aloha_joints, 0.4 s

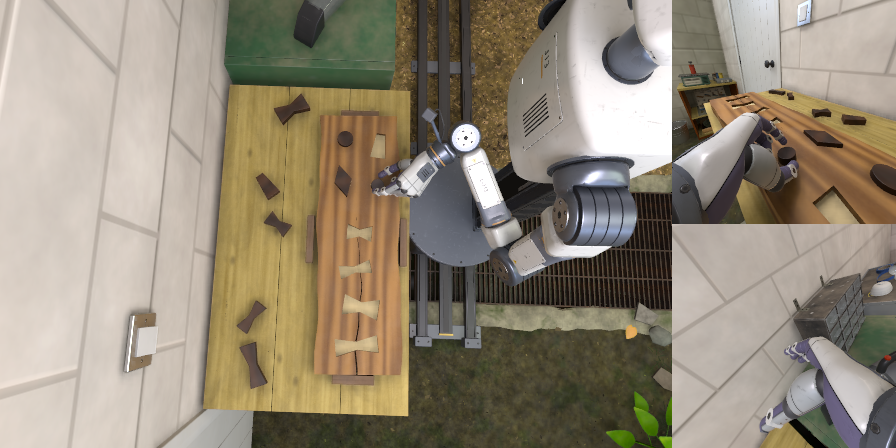R joints 56 46 -28 138 21 -110 126, 538 -251 1280, 82 36 -45, 40 -92 1, 96, tips 15 -12 123, 21 106 124, 4 106 125, -13 107 122, -28 104 102. L joints -4 10 -61 120 -68 -104 117, 381 80 913, 68 -1 -73, -34 -89 -30, 16, tips 20 -29 122, 17 -76 126, 6 -45 64, -10 -42 57, -22 -41 52. Torso joints 763. Base. Camera 492 375 1974, 0 -17 -98, -100 -3 1
[-0.064, 0.179, -1.065, 2.102, -1.181, -1.817, 2.034, 0.17, 0.020, -0.029, 0.122, 0.017, -0.076, 0.126, 0.006, -0.045, 0.064, -0.010, -0.042, 0.057, -0.022, -0.041, 0.052, 0.982, 0.809, -0.497, 2.406, 0.372, -1.927, 2.204, 1.00, 0.015, -0.012, 0.123, 0.021, 0.106, 0.124, 0.004, 0.106, 0.125, -0.013, 0.107, 0.122, -0.028, 0.104, 0.102, 0.763, 0.000, 0.000, 0.000]

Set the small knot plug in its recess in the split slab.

[-0.083, 0.167, -1.006, 2.211, -1.033, -1.808, 2.052, 0.27, 0.015, -0.019, 0.124, 0.016, -0.076, 0.125, 0.006, -0.043, 0.073, -0.010, -0.041, 0.064, -0.021, -0.038, 0.057, 0.980, 0.809, -0.497, 2.406, 0.371, -1.926, 2.204, 1.00, 0.015, -0.012, 0.123, 0.021, 0.106, 0.124, 0.004, 0.106, 0.125, -0.013, 0.107, 0.122, -0.028, 0.104, 0.102, 0.764, 0.000, 0.000, 0.000]
